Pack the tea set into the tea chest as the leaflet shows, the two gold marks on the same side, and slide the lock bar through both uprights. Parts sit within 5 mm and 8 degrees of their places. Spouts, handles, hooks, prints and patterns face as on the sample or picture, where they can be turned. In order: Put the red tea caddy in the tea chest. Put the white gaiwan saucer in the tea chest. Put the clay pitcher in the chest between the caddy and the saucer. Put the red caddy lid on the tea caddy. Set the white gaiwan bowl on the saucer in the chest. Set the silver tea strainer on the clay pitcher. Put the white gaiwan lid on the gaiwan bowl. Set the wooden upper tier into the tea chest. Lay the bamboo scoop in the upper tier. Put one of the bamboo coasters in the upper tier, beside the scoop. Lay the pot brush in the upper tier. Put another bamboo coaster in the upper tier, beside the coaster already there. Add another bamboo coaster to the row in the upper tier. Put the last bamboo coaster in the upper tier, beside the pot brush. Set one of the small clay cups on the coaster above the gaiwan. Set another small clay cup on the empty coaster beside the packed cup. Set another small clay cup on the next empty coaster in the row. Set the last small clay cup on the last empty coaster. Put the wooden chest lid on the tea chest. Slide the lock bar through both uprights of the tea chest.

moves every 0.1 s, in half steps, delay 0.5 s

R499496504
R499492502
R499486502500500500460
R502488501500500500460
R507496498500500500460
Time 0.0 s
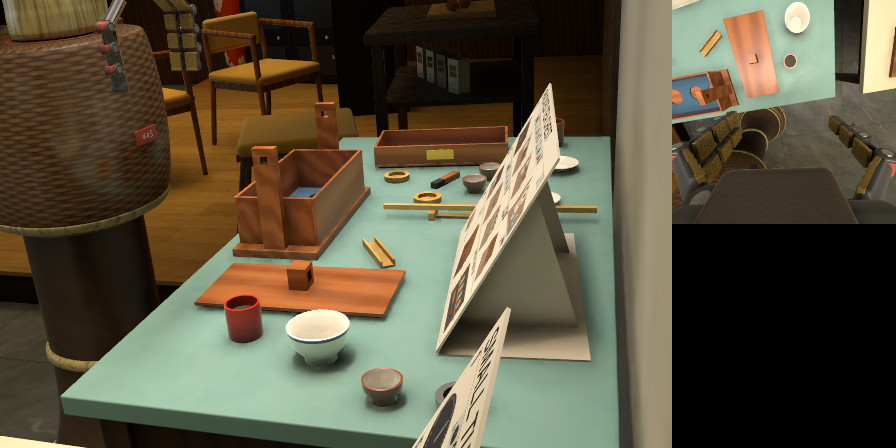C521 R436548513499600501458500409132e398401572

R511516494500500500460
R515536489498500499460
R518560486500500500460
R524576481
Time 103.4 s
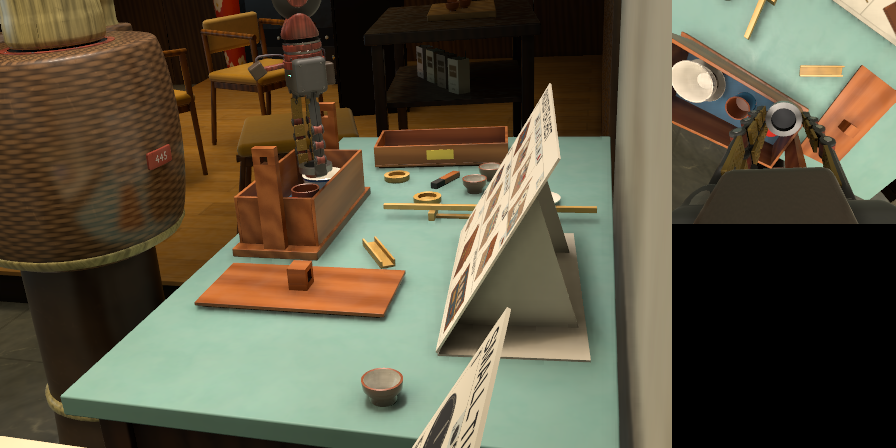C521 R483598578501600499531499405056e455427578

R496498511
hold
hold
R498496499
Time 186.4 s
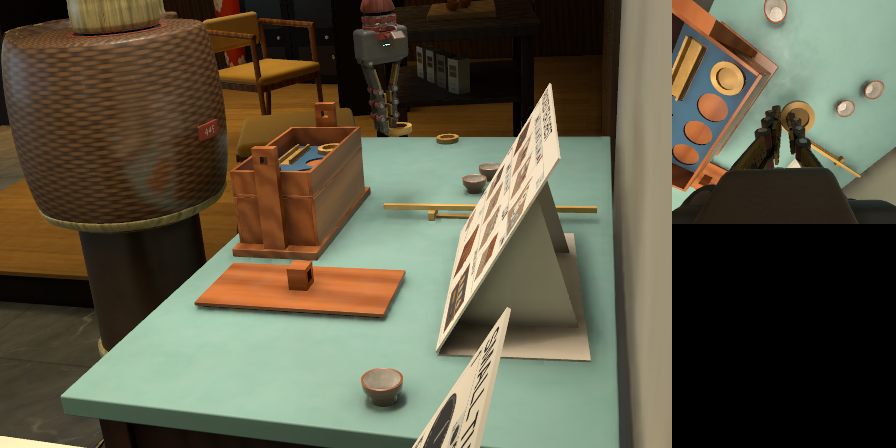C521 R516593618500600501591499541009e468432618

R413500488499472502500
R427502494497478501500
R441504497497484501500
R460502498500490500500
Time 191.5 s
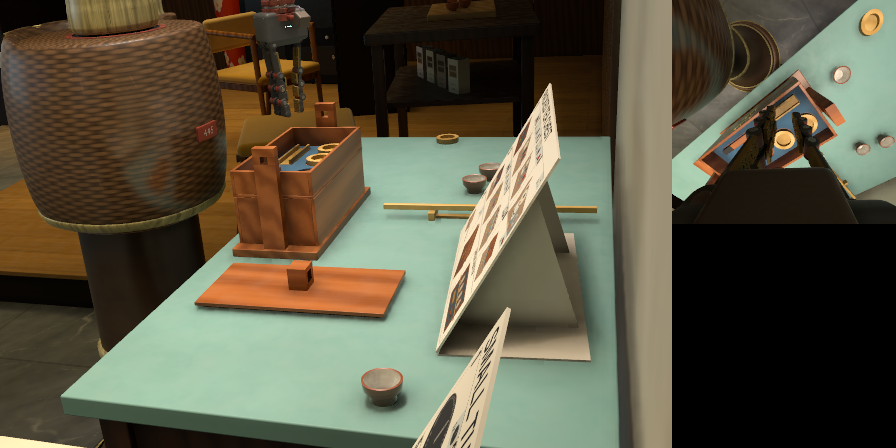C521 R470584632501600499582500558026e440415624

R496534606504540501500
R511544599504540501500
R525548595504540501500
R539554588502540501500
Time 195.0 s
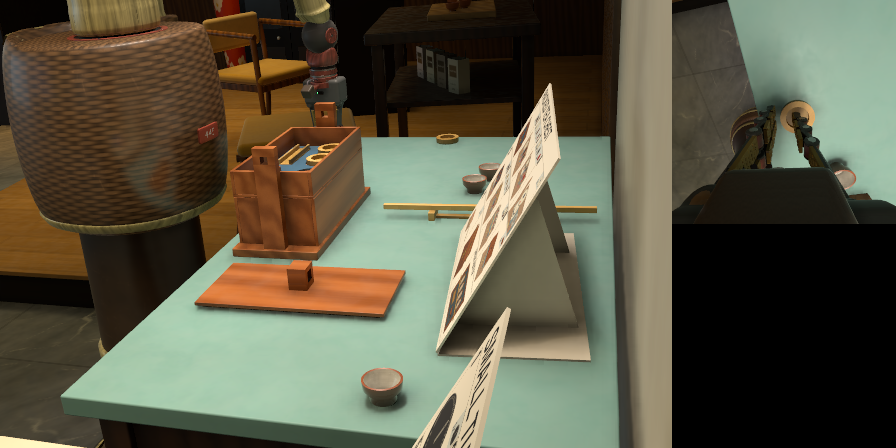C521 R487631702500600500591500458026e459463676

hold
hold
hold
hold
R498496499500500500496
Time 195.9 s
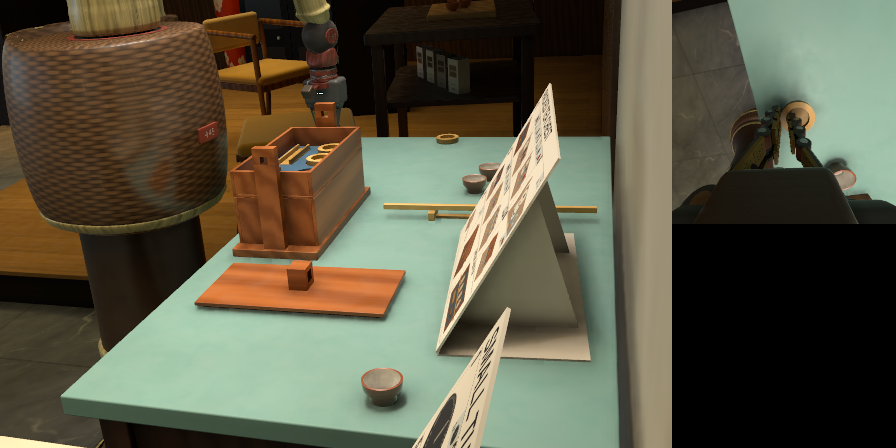C521 R487631702500600500591500458010e459463676

hold
hold
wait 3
R498486499
R496474499
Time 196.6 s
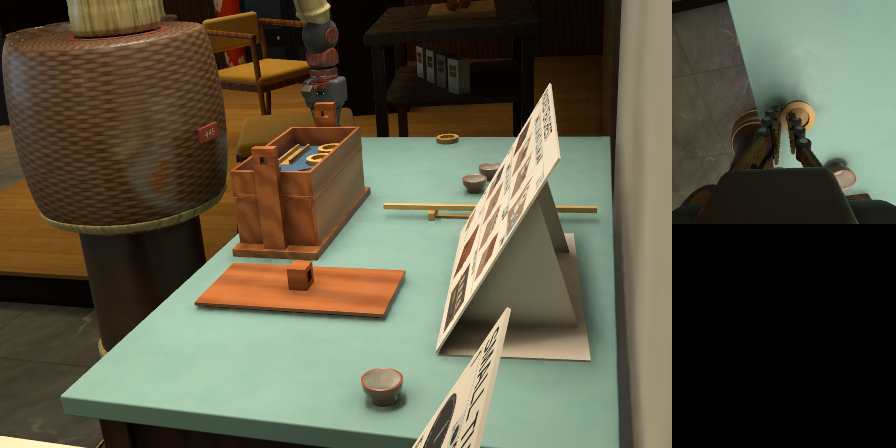C521 R487630702500600500591500458010e459463676

R495454496
R488442491
R487430489
R479430483500500500500
R472430478
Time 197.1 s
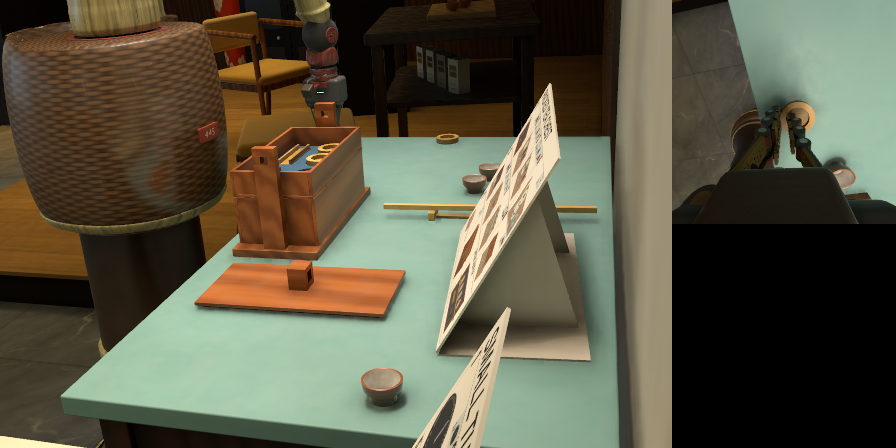C521 R487629702500600500591500458010e459463676

R466432472
R455430461499498502500
R440428449
R429432439
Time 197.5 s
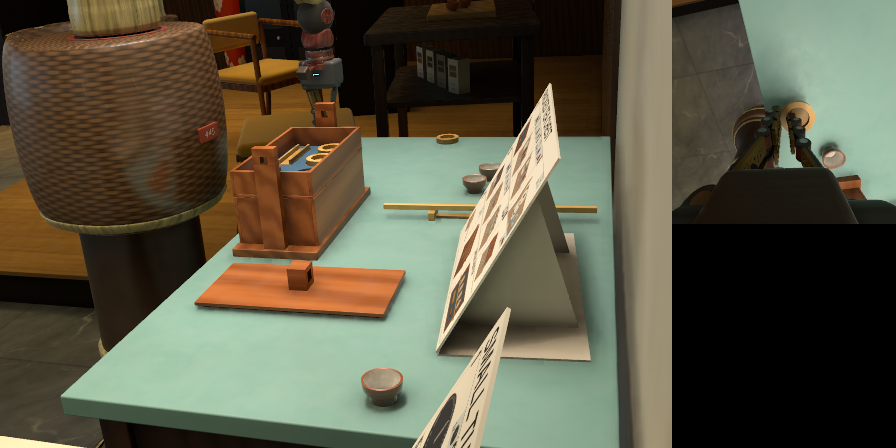C521 R485618701500600500591500458010e456453673

R424438430498498499500
R429446417
R441452409499496502500
R458462396
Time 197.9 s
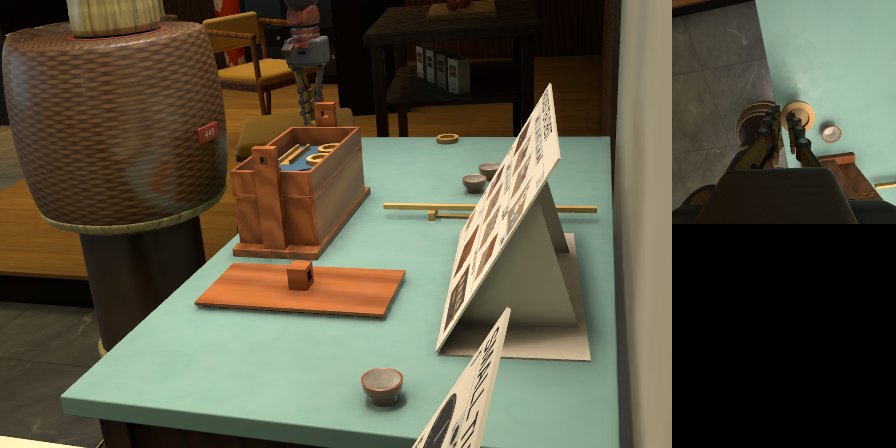C521 R478604694500600501591500459010e450439667

R473472387497498501500
R486480381497498501500
R497484379498498499500
R508488379498498499500
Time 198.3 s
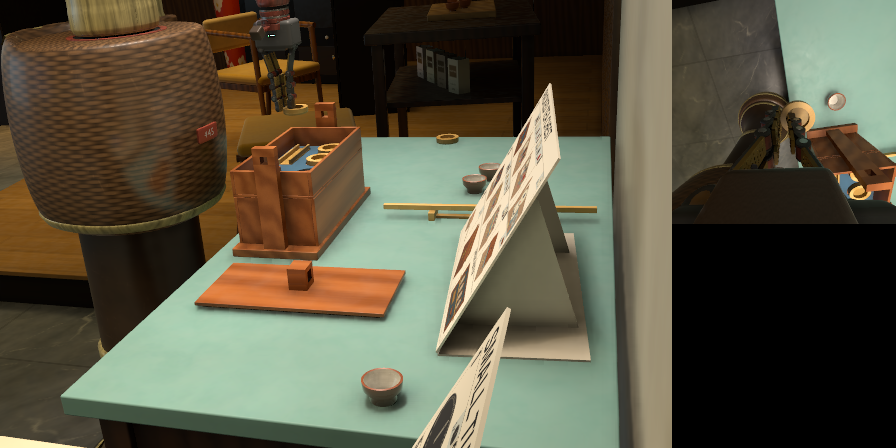C521 R464592679501600501592499460010e439425657

R517492378496498499500
R523496378496498499500
R525500379496496499500
R530502379
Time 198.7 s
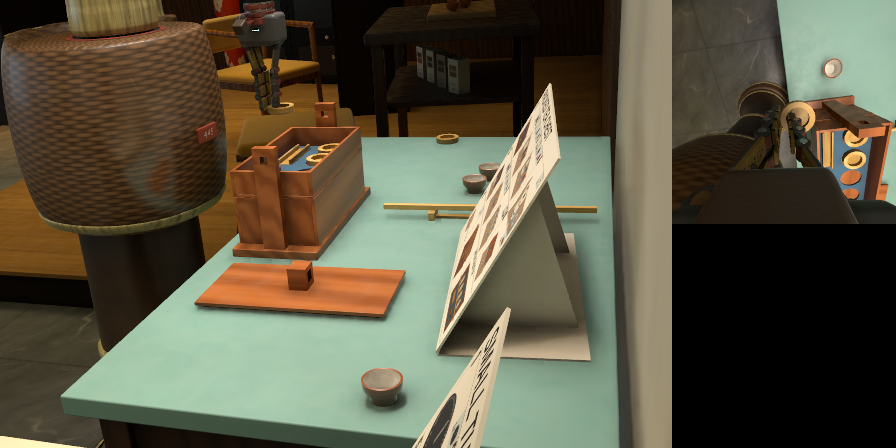C521 R459587657500600502592501462010e435417643

R533504380
R533504380496498500500
R531504386
R528502399
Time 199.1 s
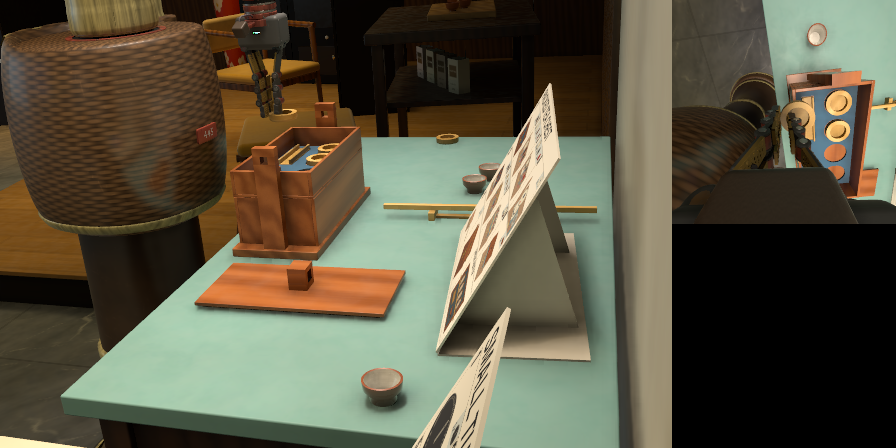C521 R462586633500600502593501463010e437415628

R523502419496498499500
R515500444
R507500464
hold
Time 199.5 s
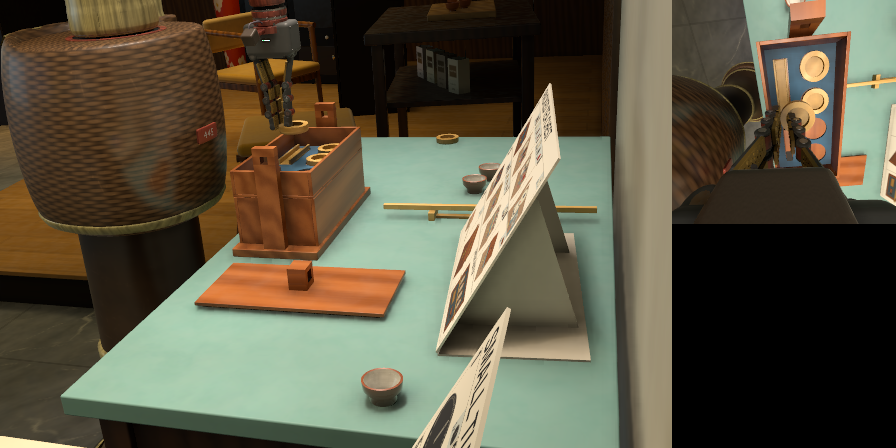C521 R468587610500600502594501465010e440416613

R501498492
hold
hold
hold
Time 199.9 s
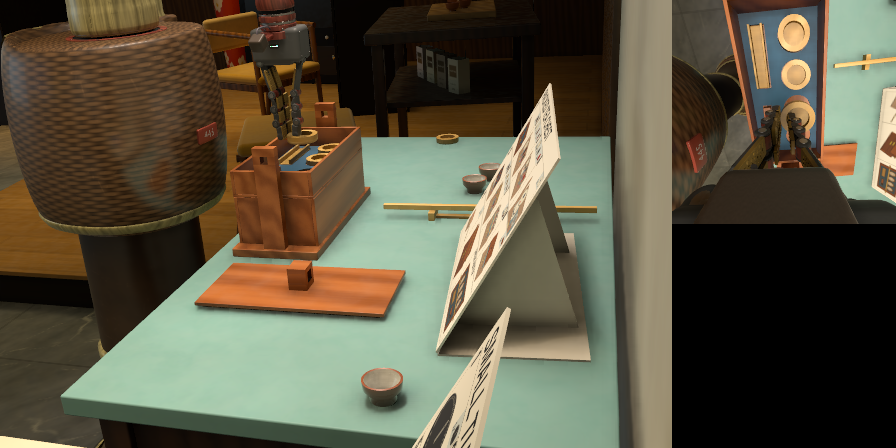C521 R473587596500600501594500466010e443418604

hold
hold
hold
hold
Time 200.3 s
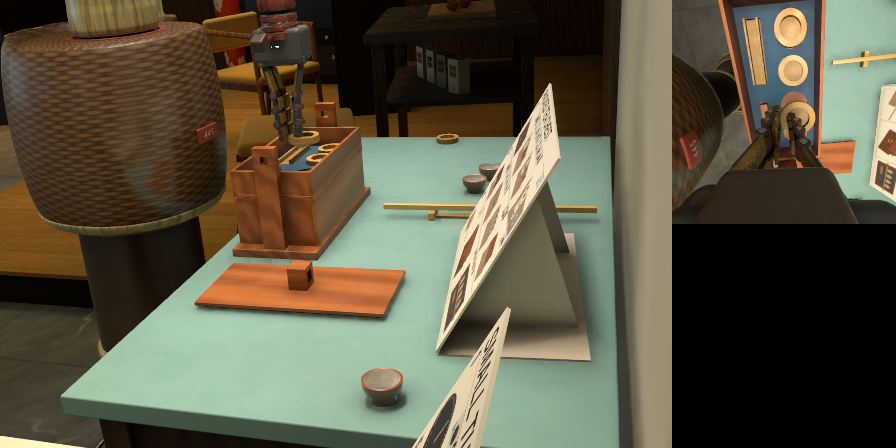C521 R473587595500600500594500466010e443418603

R497504501
R499514502
R499532502
R499544502
R499548502500500500500
R497542501
R496534499
R496524499
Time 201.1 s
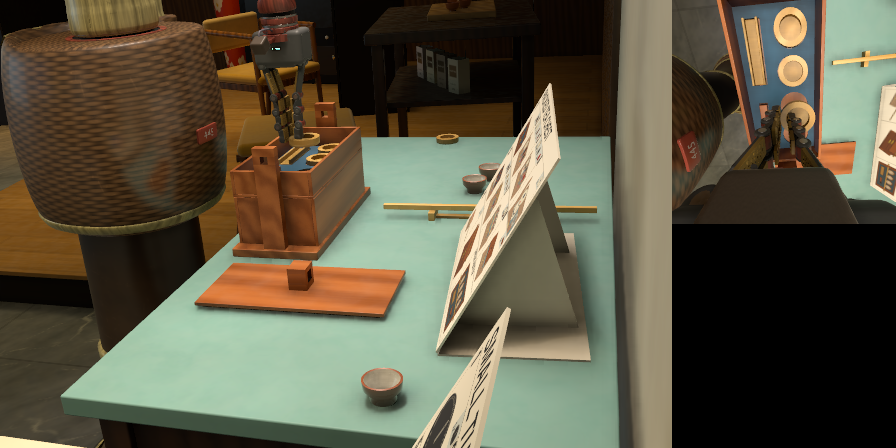C521 R473589595500600500594500466010e444419603

R496516499
R498512499
R498506499
R498500499
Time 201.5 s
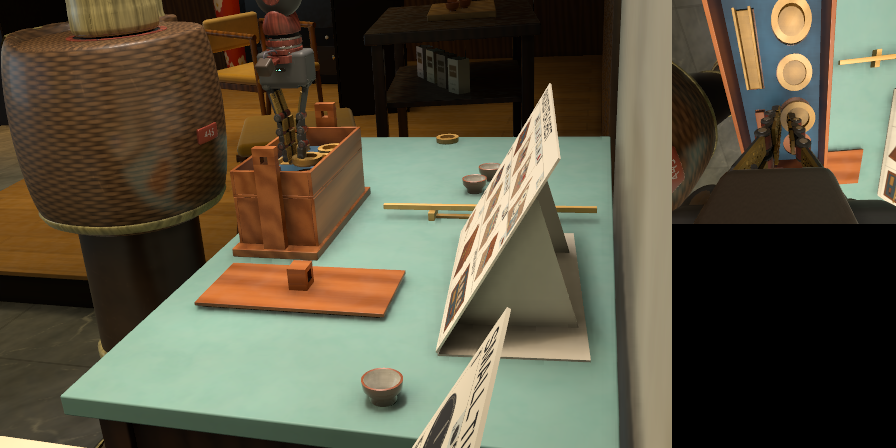C521 R474599595499600500594501466010e452427601

hold
hold
R498498499
hold
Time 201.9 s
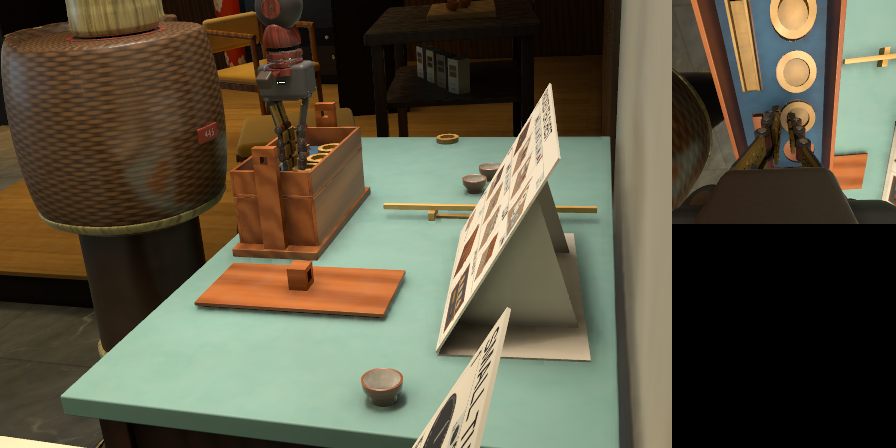C521 R474603595500600500594500466010e454431600

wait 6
R498498499500500500510
hold
hold
hold
hold
R496496499
R496494499
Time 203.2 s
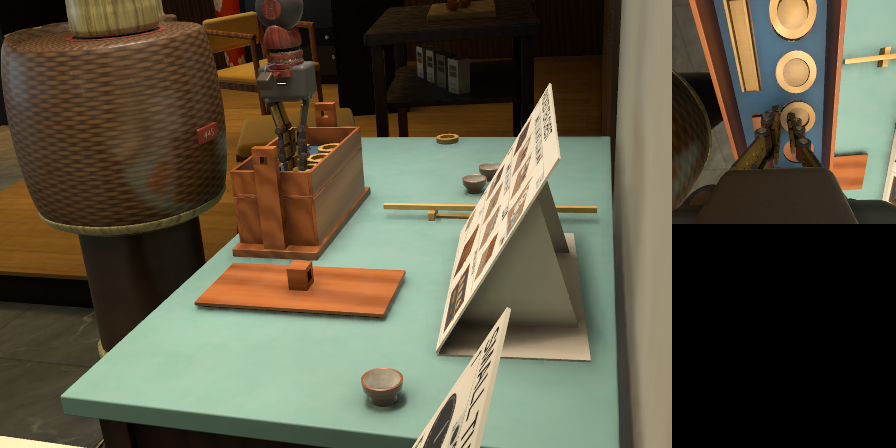C521 R474603595499600500594501466010e455431600

R496488499
R498478499
R499458502
R500442504
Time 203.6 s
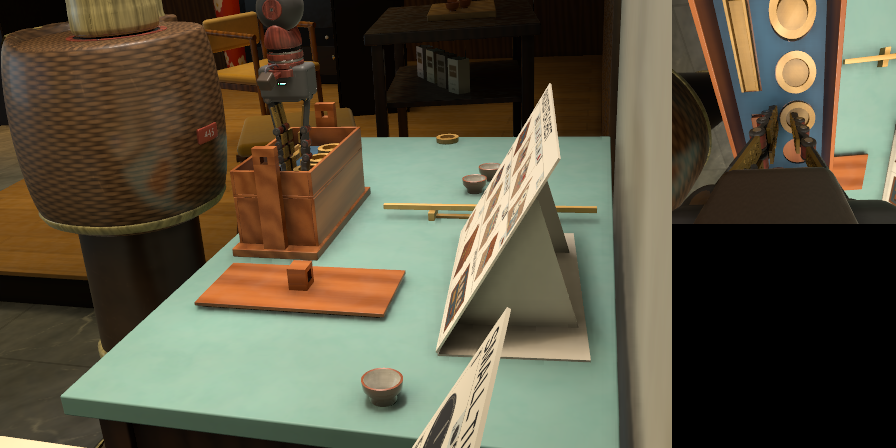C521 R474603595499600500594501466020e455432600

R504432512
R508432518500502500500
R512434524500504500500
R516440530
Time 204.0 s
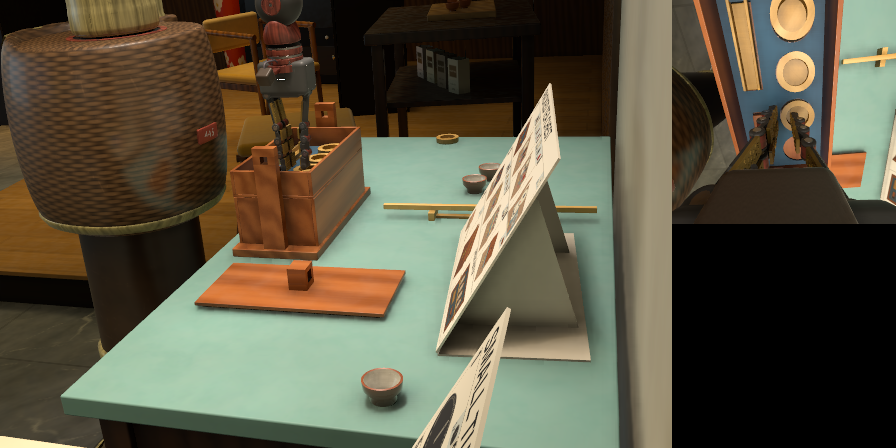C521 R474601595500600500594500466020e453430601

R522446538502504501500
R527454547502506501506
R533460560502508501500
R539466571502508501500
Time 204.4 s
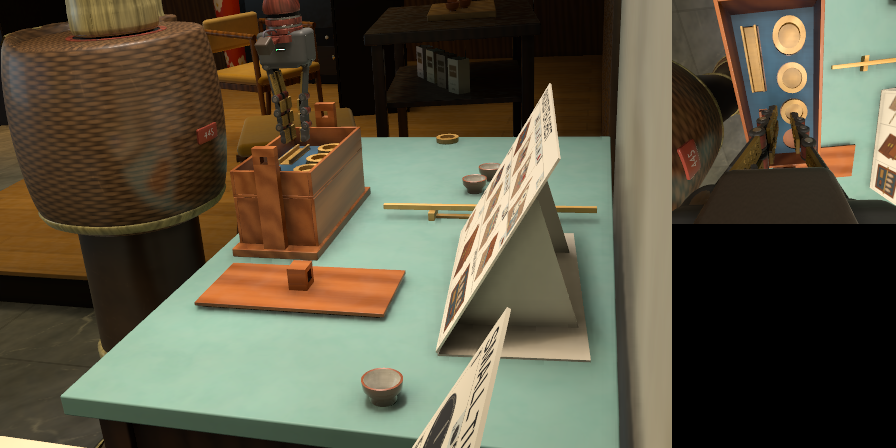C521 R475588598500600500594500465020e446420604

R547474584502510501500
R554482594502512501500
R556494599502512501500
R558502599503512499500
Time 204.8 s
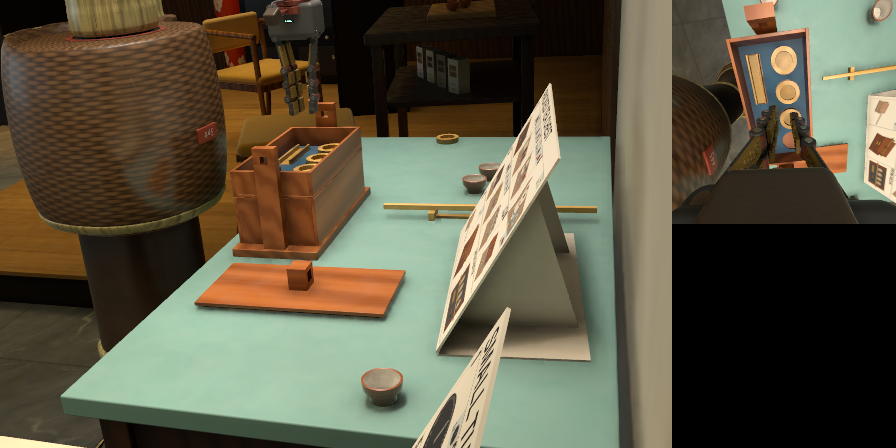C521 R480578606500600500592500462020e440412610

R556510601503512499500
R554512600503512499500
R554516598503510499500
R554518598503512499500
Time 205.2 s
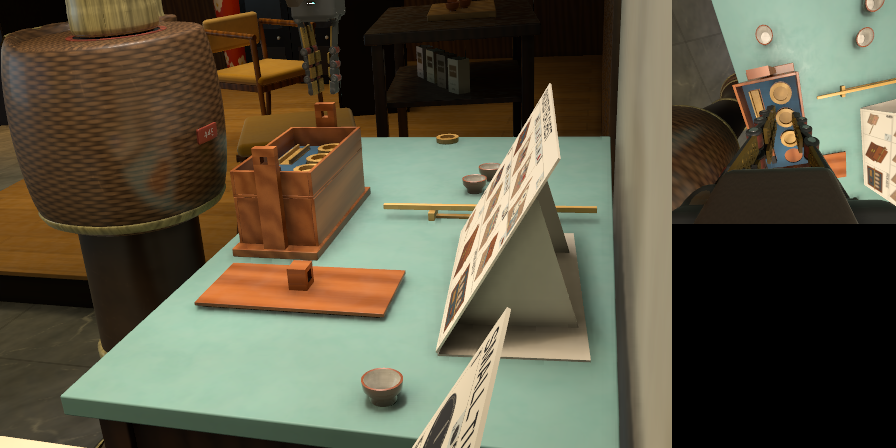C521 R491573624499600499589500455026e442411619

R556518599503512499500
R556518599503512499500
R555522596503512499500
R553528595503512499500
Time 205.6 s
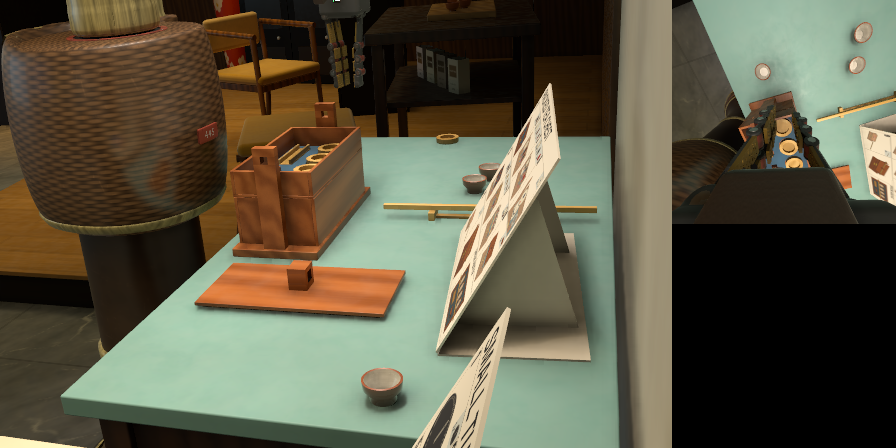C521 R503575644499600499585500448026e450416629

R554532594503512499500
R554536594503512497500
R553540591503512499500
R553544591503512499500
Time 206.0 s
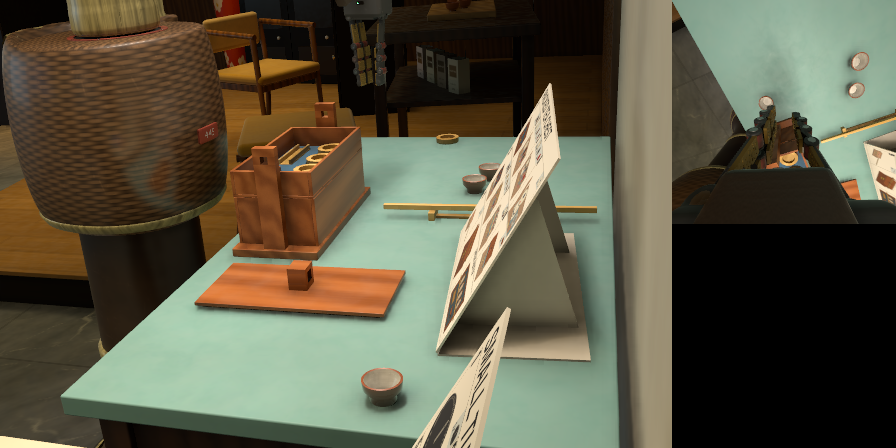C521 R515580664499600499581500441026e458423640

R551548590503512499500
R550550588503512497500
R551552586501512496500
R549554585501512498500
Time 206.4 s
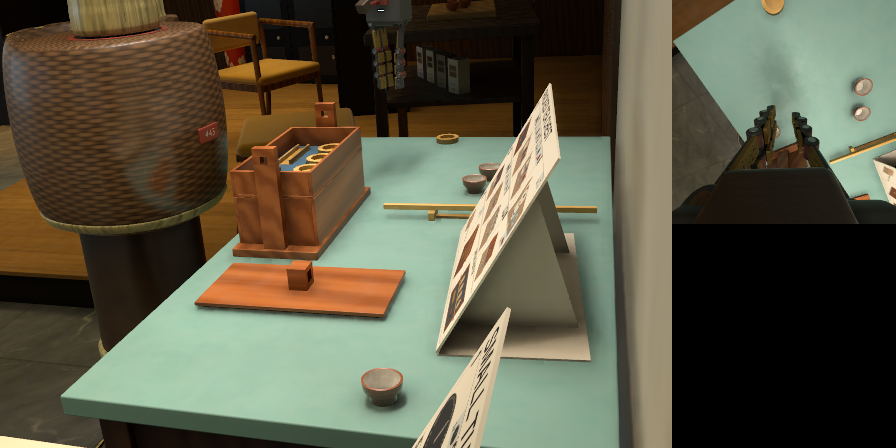C521 R526587683499600499575500434026e466434652

R549556585503512499500
R547558584503512499500
R546558580503512497500
R542558574503512497500
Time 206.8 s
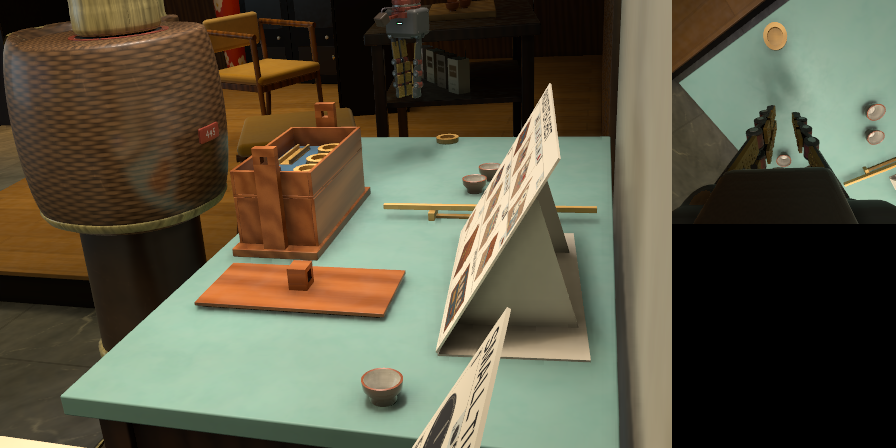C521 R537597701499600499570500428026e474449663

R535548560503510497500
R527538547501506498500
R516524530501504498500
R509514516
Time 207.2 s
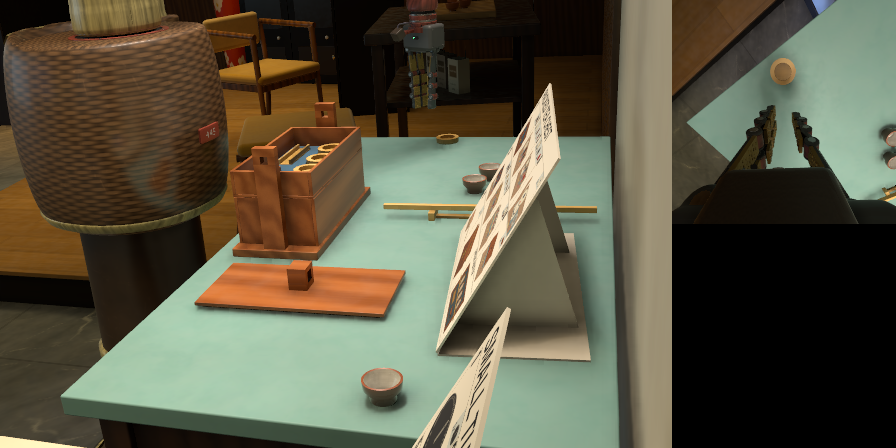C521 R548608719499600499563500423026e480468673

R502504505503502497500
hold
R496496499
hold
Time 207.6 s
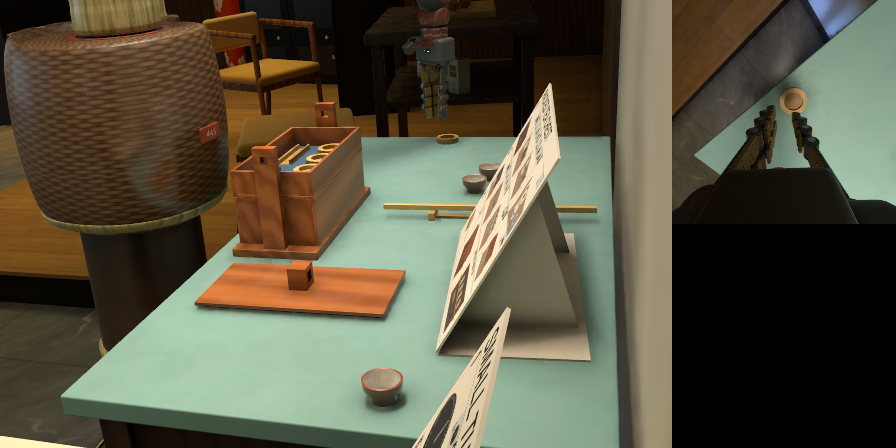C521 R555618731499600499559500419026e483489679

hold
hold
hold
hold
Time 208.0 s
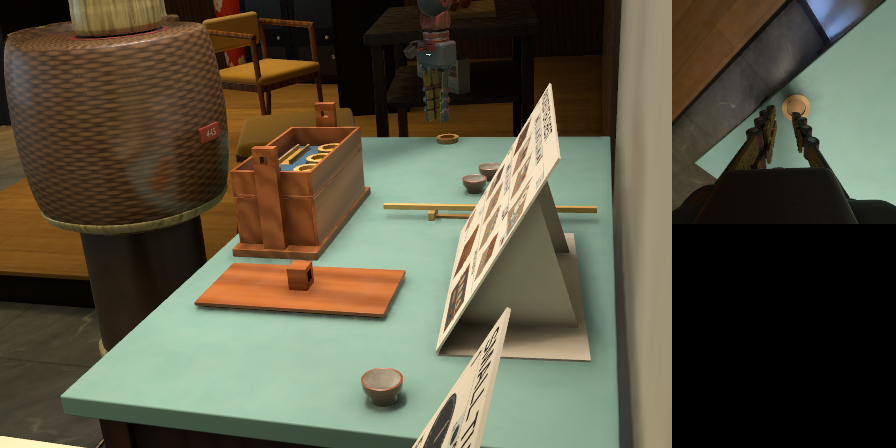C521 R556619732500600500558500418026e483493680

hold
hold
R497494497
hold
hold
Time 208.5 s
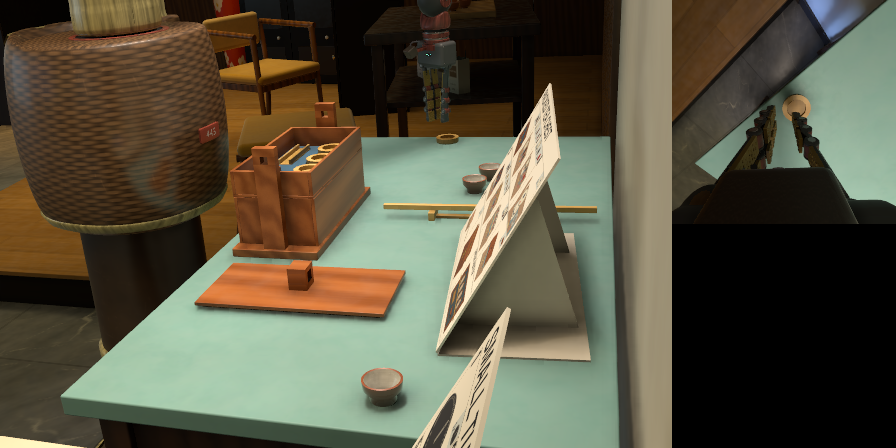C521 R556620733500600500558500418026e483493680

hold
R496500499
R497510497
R497524497
R500534496
R499536497
R499528497
R496520499
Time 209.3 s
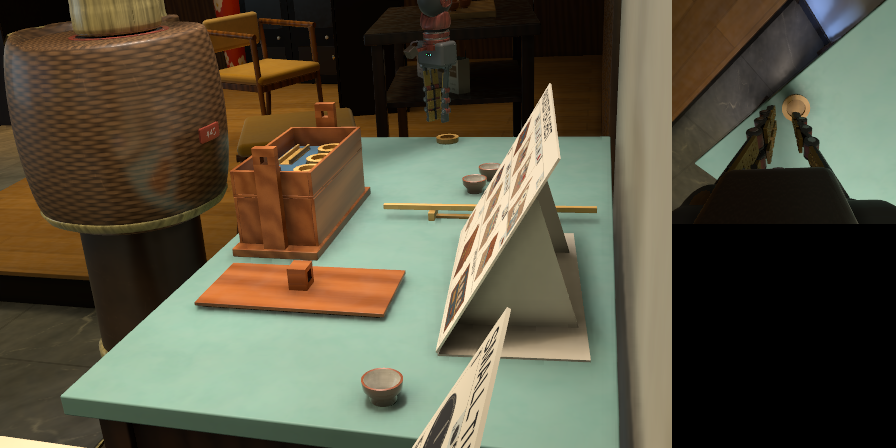C521 R556620732500600500558500418026e483493680

R496512499
hold
R495498496
hold
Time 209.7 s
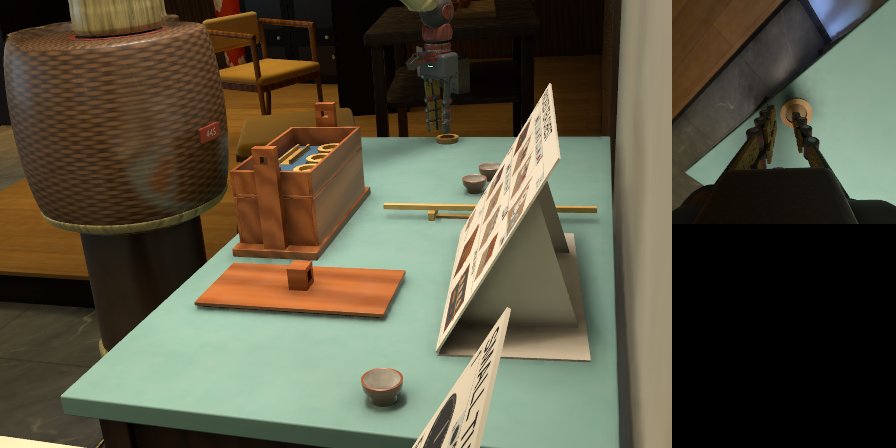C521 R557627732500600500558500418026e484501680

R495496496500500500481
R496494499
hold
hold
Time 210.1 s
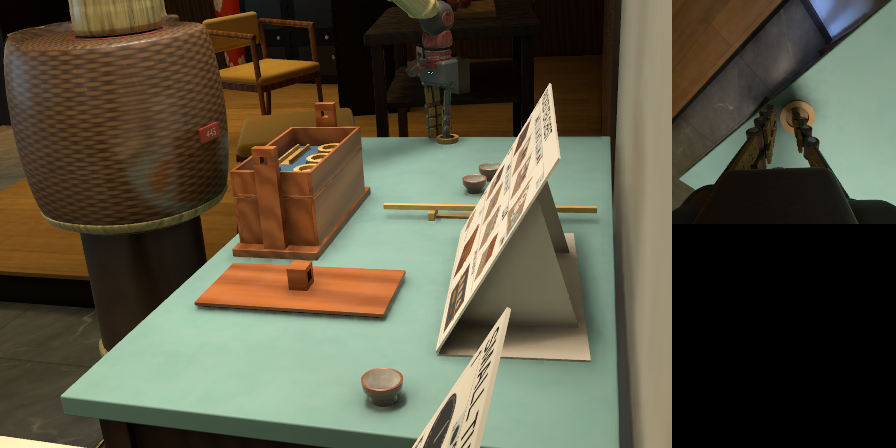C521 R557630732500600500558500418026e484505680

hold
hold
hold
hold
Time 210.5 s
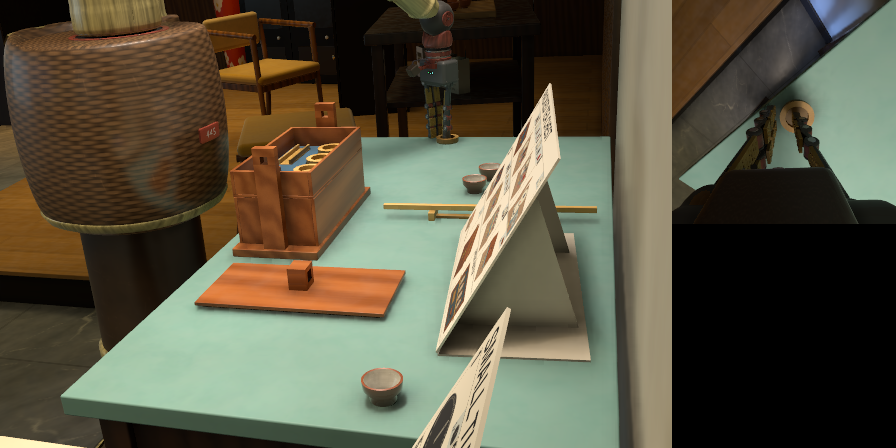C521 R557630732500600500558500418026e484505680

hold
R496494499500500500497
hold
hold
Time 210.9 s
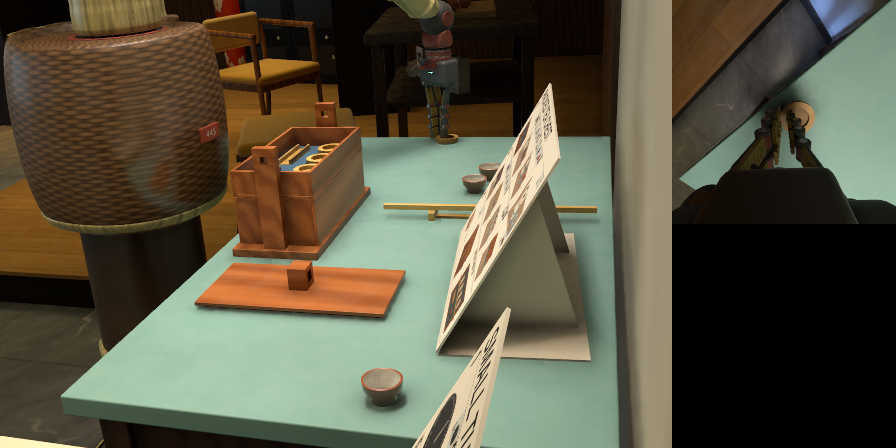C521 R557630732500600500558500418009e484505680

R495496496
hold
hold
hold
R494486498
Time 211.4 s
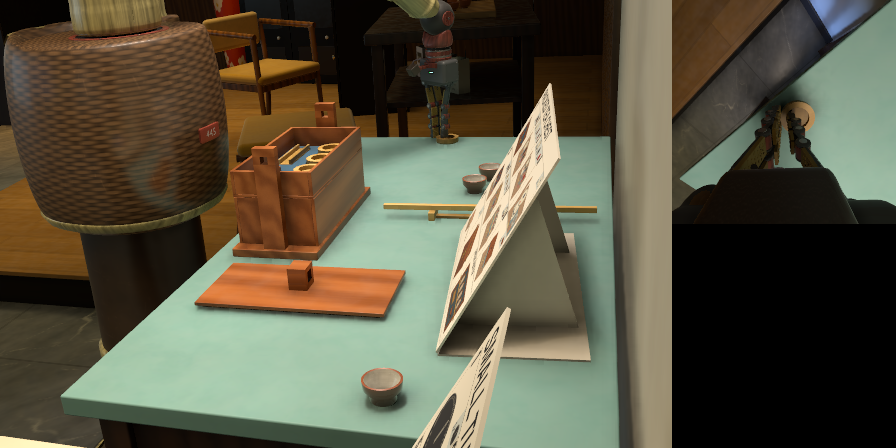C521 R557630732500600500558500418009e484505680

R494474498
R494454493
R492440488
R488430480500498500500
R482430474
R477436465500496500500
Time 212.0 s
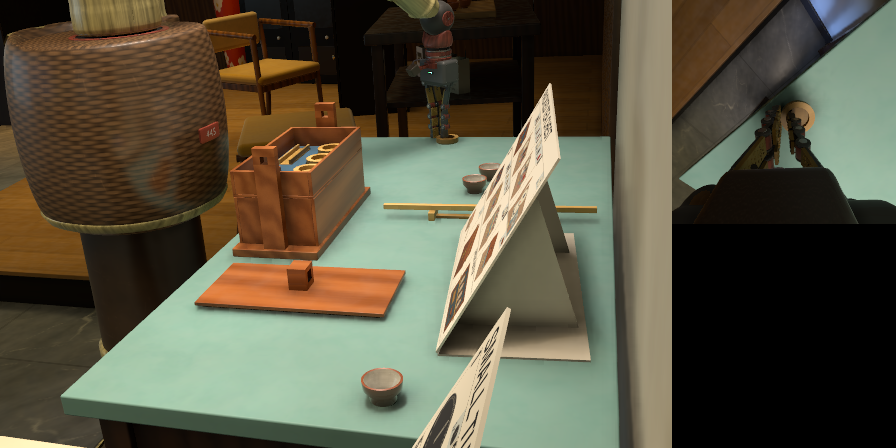C521 R557630732499600500558500418009e484504680

R473440458500496500500
R465442441499494502500e487438472
R458442426499492502500
R449446414498490499500
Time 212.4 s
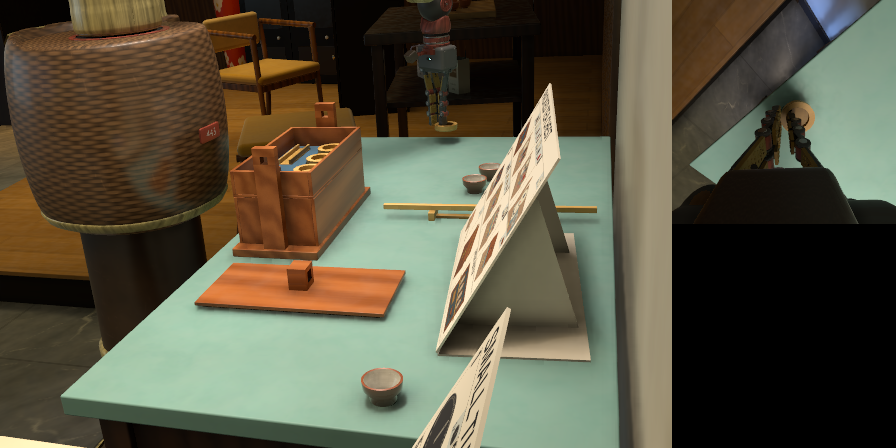C521 R556620730500600500558500419009e484491679

R446452406498490499500
R443460403497490501500
R444466401499490502500
R444468401499490502500
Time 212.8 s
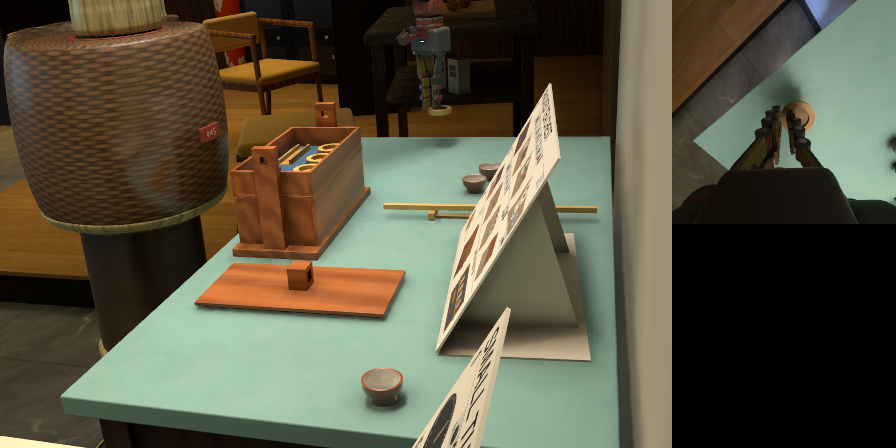C521 R551608722500600501560500420009e481473674

R442468401497490501500
R442468401497488501500
R442468401497488501500
R442468401497490501500
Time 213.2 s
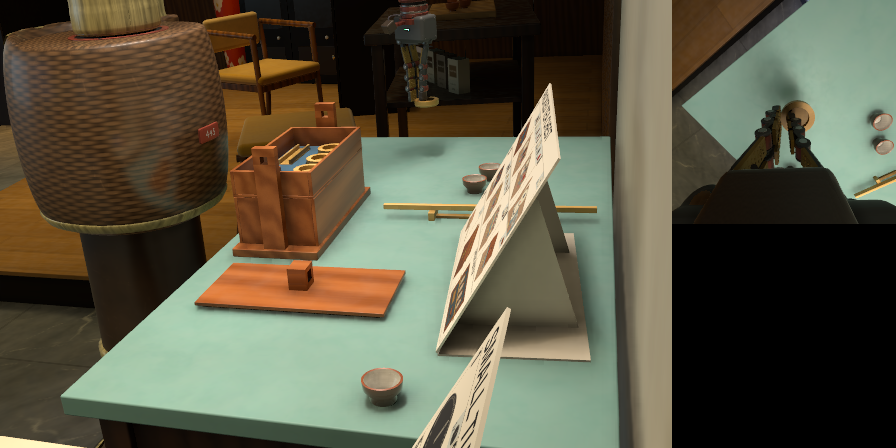C521 R540599704501600501566500425009e475455664

R442468401497490501500
R442468401499490502500
R442468401499490502500
R443470399497488501500
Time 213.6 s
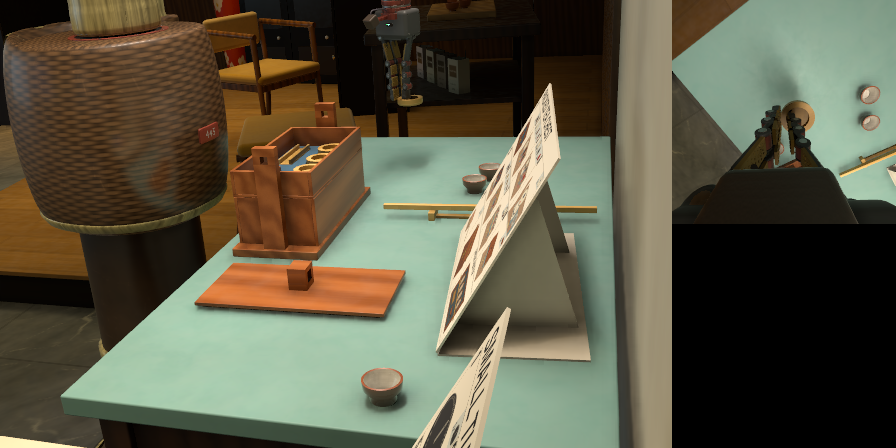C521 R529593684501600501571500430009e469441654

R443474399497488501500
R443480399497490501500
R443484399497490501500
R441488398497490501500
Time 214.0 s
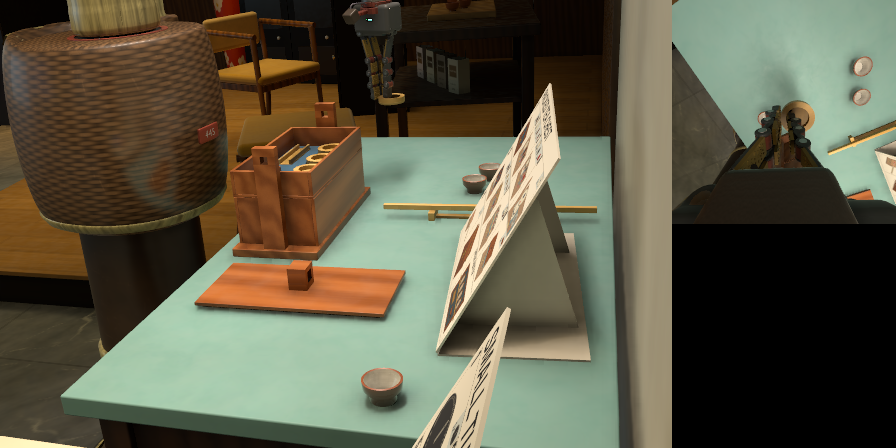C521 R517587664501600501576500435009e462430642

R441492396498488499500
R440498395498488499500
R441500396497490501500
R441504396497490501500
